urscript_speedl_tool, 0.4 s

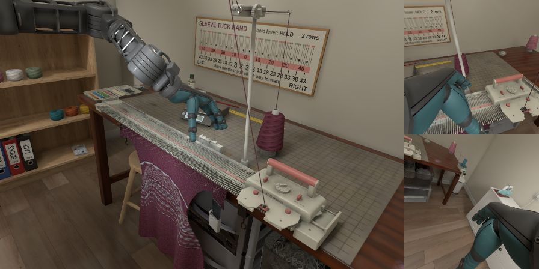R -281 217 -115, 0 100 0, 100 0 -6, 96, tips 15 -12 123, 21 106 124, 4 106 125, -13 107 122. L 34 293 633, 37 86 -35, -69 1 -72, 96, tips 15 12 123, 21 -104 125, 4 -106 125, -13 -106 122. Base. Camera 1224, 2 43 90, 100 -6 0

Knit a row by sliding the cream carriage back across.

speedl(in_tool([0.000, 0.000, 0.000, 0.00, 0.00, 0.00]), a=5) # right
rq_move(0) # right
set_thumb([0.000, 0.000, 0.000]) # right
set_index([0.000, 0.000, 0.000]) # right
set_middle([0.000, 0.000, 0.000]) # right
set_ring([0.000, 0.000, 0.000]) # right
speedl(in_tool([-0.032, 0.046, -0.041, -0.03, -0.14, 0.03]), a=5) # left
rq_move(0) # left
set_thumb([0.000, 0.000, 0.000]) # left
set_index([0.000, 0.000, 0.000]) # left
set_middle([0.000, 0.000, 0.000]) # left
set_ring([0.000, 0.000, 0.000]) # left
set_base([0.000, 0.000, 0.000])
